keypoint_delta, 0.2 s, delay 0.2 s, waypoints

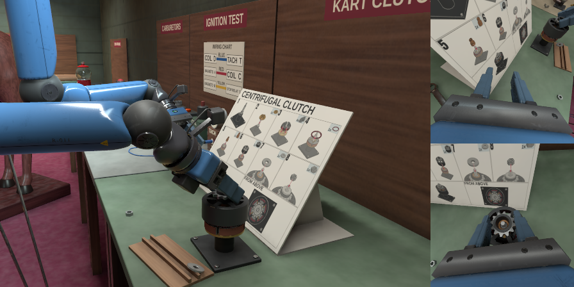R 25 264 662, 57 66 49, 65 0 -76, 47. L -57 264 1006, 62 57 -53, -65 0 -76, 39. Base. Camera 1234, 0 25 97, 100 -2 0

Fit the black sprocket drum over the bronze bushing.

R500510500504500495496500505 L501501501499500500499499499 B500500500
